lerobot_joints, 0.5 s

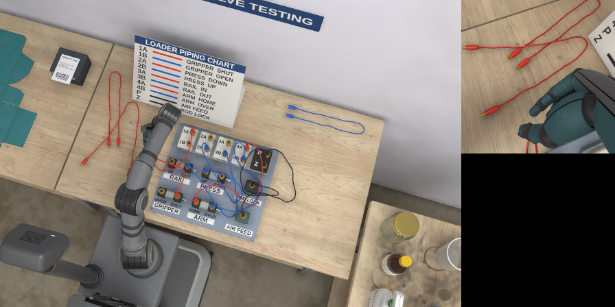R joints -18 26 -21 79 32 91 -32, 433 103 145, -71 4 -70, 58 60 -55, 6, tips 13 26 105, 13 52 105, 5 36 62. Torso joints 493. Base. Camera -35 -333 1957, 28 7 -96, 30 -95 2
{"j1.pos": -17.6, "j2.pos": 25.9, "j3.pos": -20.6, "j4.pos": 78.9, "j5.pos": 31.6, "j6.pos": 91.5, "j7.pos": -32.1, "grip.pos": 7, "thumb_x.pos": 12.9, "thumb_y.pos": 25.9, "thumb_z.pos": 104.8, "index_x.pos": 12.8, "index_y.pos": 52.5, "index_z.pos": 105.3, "middle_x.pos": 5.2, "middle_y.pos": 36.2, "middle_z.pos": 62.4, "t1.pos": 493.1, "forward.pos": 0.0, "left.pos": 0.0, "turn_left.pos": 0.0}

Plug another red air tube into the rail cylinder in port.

{"j1.pos": -15.5, "j2.pos": 31.9, "j3.pos": -11.5, "j4.pos": 74.2, "j5.pos": 39.6, "j6.pos": 100.2, "j7.pos": -61.8, "grip.pos": 8, "thumb_x.pos": 12.8, "thumb_y.pos": 25.4, "thumb_z.pos": 104.2, "index_x.pos": 12.9, "index_y.pos": 53.0, "index_z.pos": 104.9, "middle_x.pos": 5.1, "middle_y.pos": 36.2, "middle_z.pos": 62.5, "t1.pos": 493.4, "forward.pos": -0.1, "left.pos": 0.1, "turn_left.pos": 0.0}
